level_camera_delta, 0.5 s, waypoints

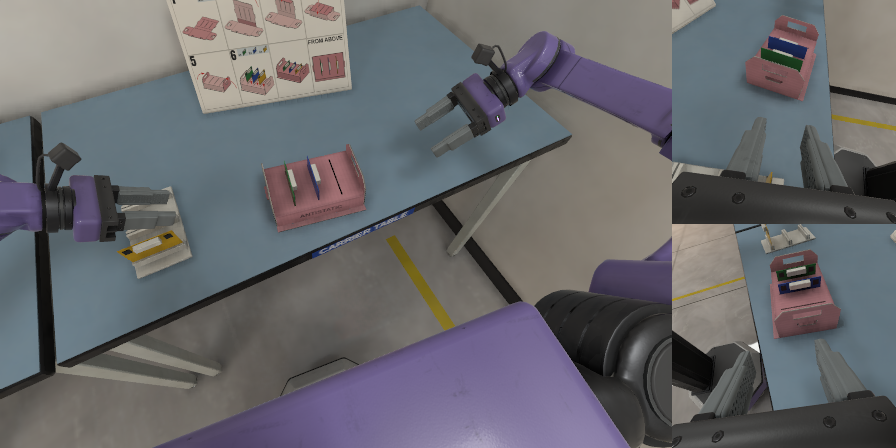R 184 456 458, -78 57 -24, -29 0 96, 64. L -297 466 298, 73 57 38, 46 0 -89, 38. Base. Head -20 60. Camera 614, 0 87 50, 100 0 0

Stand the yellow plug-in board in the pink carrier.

R500500500 L420531460500500500500 B500500500
